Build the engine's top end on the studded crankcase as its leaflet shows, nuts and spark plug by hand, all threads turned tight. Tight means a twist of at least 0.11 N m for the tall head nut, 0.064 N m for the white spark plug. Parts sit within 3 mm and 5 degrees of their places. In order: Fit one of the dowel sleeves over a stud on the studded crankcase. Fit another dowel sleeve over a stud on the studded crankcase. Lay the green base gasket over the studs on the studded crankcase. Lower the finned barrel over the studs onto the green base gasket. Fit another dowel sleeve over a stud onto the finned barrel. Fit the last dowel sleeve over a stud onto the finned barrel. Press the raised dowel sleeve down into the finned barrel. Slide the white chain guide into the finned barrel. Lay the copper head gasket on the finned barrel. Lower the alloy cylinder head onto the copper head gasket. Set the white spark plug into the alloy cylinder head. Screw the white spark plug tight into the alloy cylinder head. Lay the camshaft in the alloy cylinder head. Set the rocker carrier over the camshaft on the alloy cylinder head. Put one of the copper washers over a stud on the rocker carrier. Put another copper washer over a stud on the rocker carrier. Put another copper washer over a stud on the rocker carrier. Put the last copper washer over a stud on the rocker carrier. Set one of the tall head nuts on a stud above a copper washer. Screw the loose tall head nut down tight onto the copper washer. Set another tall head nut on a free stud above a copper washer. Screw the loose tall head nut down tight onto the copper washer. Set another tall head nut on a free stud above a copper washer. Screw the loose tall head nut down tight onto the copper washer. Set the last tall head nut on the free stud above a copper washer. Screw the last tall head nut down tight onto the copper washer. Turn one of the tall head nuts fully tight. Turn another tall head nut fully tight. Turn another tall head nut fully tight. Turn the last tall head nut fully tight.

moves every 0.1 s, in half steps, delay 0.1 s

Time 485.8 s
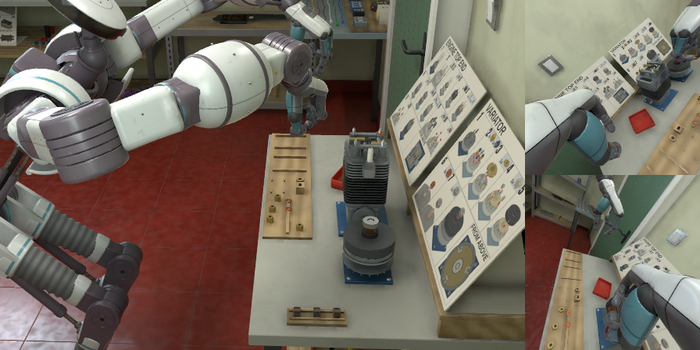C529 R527655588502600503561497579003t524540633i527573636m509555584e430609488 L533649669500600499408500539011t521464653i523420655m509446593e456623778

R532450498498518500500e512476518
R536456497498518500500e515474522
R542458496500518498500
R546464495500518498500
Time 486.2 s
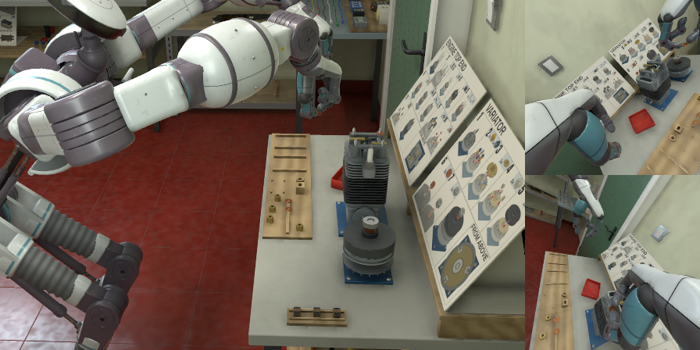C529 R535645587501600502571498570003t524540633i527573636m509555584e433603493 L533649669500600499408500539011t521464653i523420655m509446593e456623778

R550472494500518498500
R554478493500518498500
R556484493500518498500i501497499
R556492495500518500500t500503499i501497498m500500499
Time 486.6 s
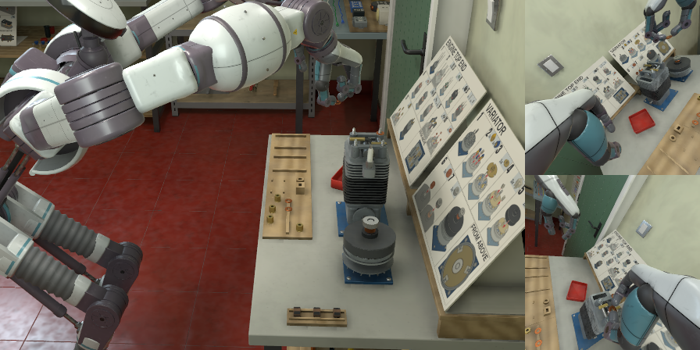C529 R544640586502600502579497561003t524540633i527573636m509555584e436599497 L533649669500600499408500539011t521464653i523420655m509446593e456623778

R558502494500518500500t500504499i501496498m500500498
R556514495500518498500m500501497
R552526494500518498500t500505498m500501497
R548534494500518498500i500495498m500501497
